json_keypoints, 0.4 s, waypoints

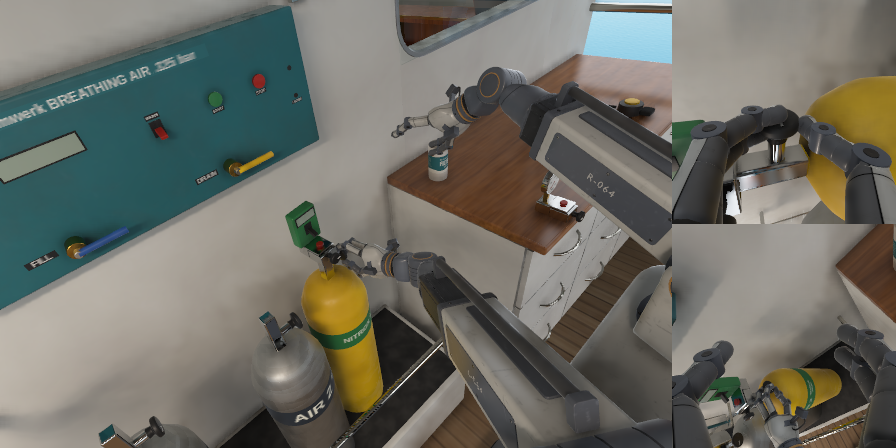R 647 -276 267, 77 10 -63, -37 -73 -58, 93, tips 0 -56 146, 12 55 146, -12 55 147. L 697 -36 25, 94 20 -28, -28 -3 -96, 16, tips 0 20 144, 12 -5 141, -12 -21 145. Camera 89 346 715, 66 -41 -63, -63 -76 -17
{"right": {"points": [554.8, -288.4, 341.9, 668.4, -234.8, 299.2, 626.3, -317.2, 233.9], "thumb": [0.0, -55.6, 145.5], "index": [11.5, 54.7, 146.4], "middle": [-11.5, 54.9, 146.6]}, "left": {"points": [584.5, -60.6, 59.5, 691.9, -36.8, 8.3, 702.1, -35.8, 42.5], "thumb": [0.0, 19.7, 144.2], "index": [11.5, -5.3, 140.8], "middle": [-11.5, -20.9, 145.4]}}

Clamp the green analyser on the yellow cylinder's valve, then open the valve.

{"right": {"points": [554.1, -288.1, 342.5, 667.8, -234.3, 300.0, 625.6, -317.2, 234.4], "thumb": [0.0, -55.8, 145.5], "index": [11.5, 55.6, 147.1], "middle": [-11.5, 55.4, 146.5]}, "left": {"points": [594.8, -58.8, 87.5, 691.9, -35.9, 20.1, 701.7, -34.7, 37.5], "thumb": [0.0, -12.2, 127.1], "index": [11.5, -7.4, 142.4], "middle": [-11.5, 8.2, 133.4]}}
